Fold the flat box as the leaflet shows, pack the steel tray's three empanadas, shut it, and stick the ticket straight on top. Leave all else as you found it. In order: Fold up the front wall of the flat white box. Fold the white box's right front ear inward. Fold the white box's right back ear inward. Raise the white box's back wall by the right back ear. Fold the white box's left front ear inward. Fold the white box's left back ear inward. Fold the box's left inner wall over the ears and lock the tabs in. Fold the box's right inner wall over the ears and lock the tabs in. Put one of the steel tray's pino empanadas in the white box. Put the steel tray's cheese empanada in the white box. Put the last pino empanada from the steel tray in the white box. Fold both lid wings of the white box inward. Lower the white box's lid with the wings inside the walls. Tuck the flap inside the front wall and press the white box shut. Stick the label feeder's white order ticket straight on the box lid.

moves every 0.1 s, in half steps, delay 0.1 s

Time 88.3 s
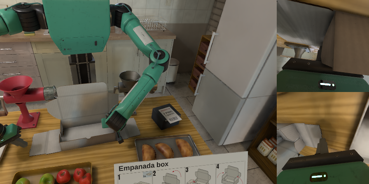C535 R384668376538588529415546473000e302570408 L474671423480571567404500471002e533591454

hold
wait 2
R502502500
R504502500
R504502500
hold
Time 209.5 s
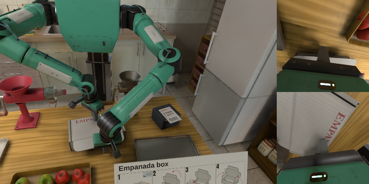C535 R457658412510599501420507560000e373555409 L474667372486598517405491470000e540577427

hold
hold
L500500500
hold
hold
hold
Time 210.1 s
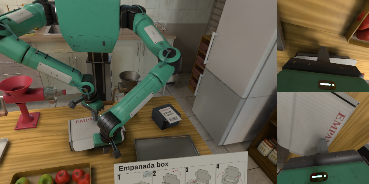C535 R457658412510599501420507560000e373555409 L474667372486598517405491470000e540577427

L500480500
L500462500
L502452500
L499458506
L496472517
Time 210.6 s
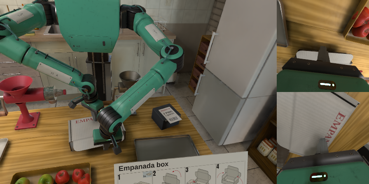C535 R457658412510599501420507560000e373555409 L474660372486598516405491470000e542574427

L491492527
L492514523
L495528513
L497538506
L497540506
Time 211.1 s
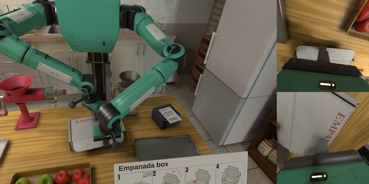C535 R457658412510599501420507560000e373555409 L473661376486598517405491470000e544573428

L497536506
L497532508
L499526506
L500522502
L504520496
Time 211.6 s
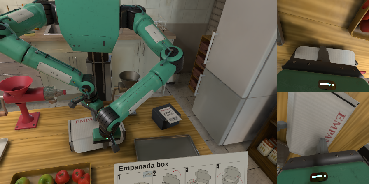C535 R457658412510599501420508560000e373555409 L472666378485597517405491470000e542577428

L505518489
L507514487
L505510487
L503506494
hold
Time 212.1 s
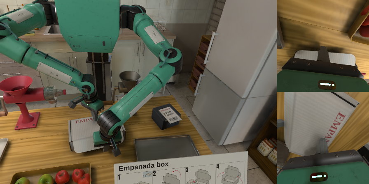C535 R457658412510599501420507560000e373555409 L473668375486597517405491470000e541578428

hold
hold
R497512506 L495490511504500502500
R497508506 L492480521508500501500
R496504504e502504500 L491472527510500503500
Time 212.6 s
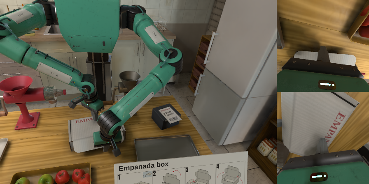C535 R457657413510599502420507560000e373555409 L473667375485597518405491469000e541578428

R496502502502500500500e504502500 L489470531510502503500
R498500498 L489468531508502503500
R500502496 L489468527
R500504496 L491470527506502501500
R498506498 L489474529
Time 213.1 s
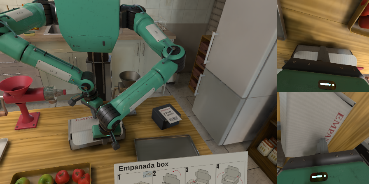C535 R457655414510599503420506560000e373552409 L472660380484596522405491469000e544574428

R498508500 L487480535502500500500e508486501
R498508500 L488486537498500500500e512484503
R498512500 L487492533496500498500
L491496527494500497500
L494496519
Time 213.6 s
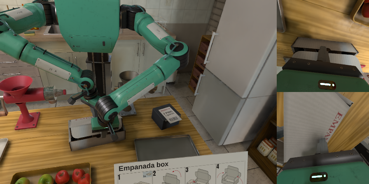C535 R457653414510599503420506560000e372551409 L469658387485597520405492469000e547571429

hold
R498516502
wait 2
R498520500
R498524500 L498494504500500500540
R498528498
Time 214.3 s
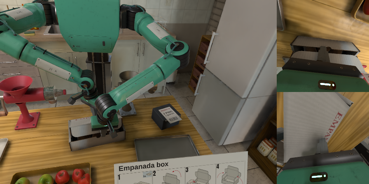C535 R457653414510599503420507560000e372551409 L469658388486597518405492469000e548570429

R498532498 L498492500
R500534498
R498526502 L496496502
R498524502
R498526502 L495494509502502502500
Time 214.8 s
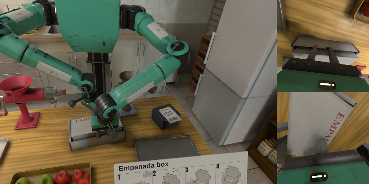C535 R457656413510599503420507560000e373553409 L469658388486597517405492468040e548570429

L496494504
L498494500504502504500
L500494496
L499492494504502504500
hold
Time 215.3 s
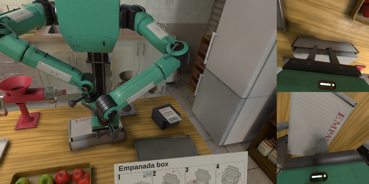C535 R457657413510599502420507560000e373553409 L470657386485597518406492468040e547571429

hold
hold
hold
R498498500 L508490479502500500500
R500482496 L516478460504500502500
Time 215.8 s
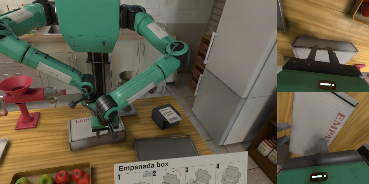C535 R457658413510599502420506560000e373554409 L470657386485597520405491469040e547571429

R506472479 L532466459504500502500
R513474467e506492499 L546464473504500502500
R521482450e516500498 L561464490504496500500
R526488441e522510498 L566468501506490497500
R521500450e520516498 L555480510510484495500
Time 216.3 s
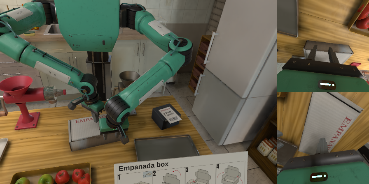C535 R461652403510599503420506560000e374552409 L481648378483596524406492467040e550567430

R511510467e516518498 L538488518513476493500
R504520483e512522501 L528494523517472492500
R499524494 L529494527519470490500
R498524498 L529494527519468490500
R498526502 L531500529519468490500
